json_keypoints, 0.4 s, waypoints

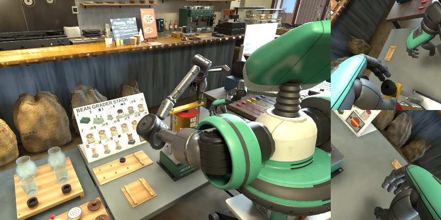R 549 -163 201, -1 -1 -100, 91 43 -1, 40, tips 15 19 125, 21 74 125, 4 74 125, -13 75 122, -27 77 109. L 500 -5 369, 0 0 -100, -88 48 0, 42, tips 15 -18 124, 24 -75 126, 6 -75 125, -10 -40 64, -21 -39 58. Base. Camera -316 529 790, 82 -35 -45, -39 -92 1
{"right": {"points": [549.6, -161.8, 321.4, 521.8, -175.3, 201.6, 576.0, -149.9, 201.1], "thumb": [15.3, 19.2, 124.5], "index": [21.2, 74.1, 125.2], "middle": [4.2, 74.0, 125.4], "ring": [-12.7, 74.8, 121.9], "little": [-27.2, 76.7, 109.0]}, "left": {"points": [500.5, -4.8, 489.0, 473.3, 10.0, 369.0, 527.7, -19.9, 369.0], "thumb": [14.8, -18.1, 124.1], "index": [24.0, -75.2, 125.7], "middle": [6.4, -75.2, 125.3], "ring": [-10.1, -40.3, 63.8], "little": [-21.3, -39.2, 57.7]}, "base": [0.0, 0.0, 0.000]}

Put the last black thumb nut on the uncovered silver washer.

{"right": {"points": [549.8, -161.8, 321.2, 522.0, -175.4, 201.5, 576.1, -150.0, 201.0], "index": [21.2, 74.4, 125.4], "middle": [4.2, 74.4, 125.5], "little": [-27.2, 76.4, 108.9]}, "left": {"points": [509.9, 10.8, 518.7, 481.8, 26.6, 398.7, 538.1, -5.4, 398.8], "thumb": [15.0, -17.8, 124.2], "index": [24.0, -77.2, 125.7], "middle": [6.4, -77.2, 125.3], "ring": [-10.0, -40.3, 65.7], "little": [-21.4, -39.5, 59.1]}, "base": [0.0, 0.1, 0.000]}
